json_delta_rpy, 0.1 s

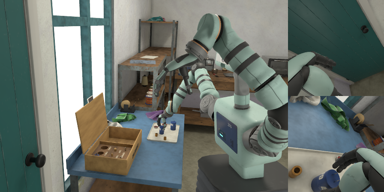R 239 -618 58, -1 0 -100, 34 -94 0, 47, tips 12 10 104, 18 69 105, 4 69 105. L 466 289 568, 0 0 -100, -100 0 0, 81, tips 13 10 103, 18 -89 104, 3 -90 105. Base. Camera 683 955 758, -19 -94 -28, -98 19 3

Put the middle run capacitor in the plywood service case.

{"right": {"grip": 0.57}}
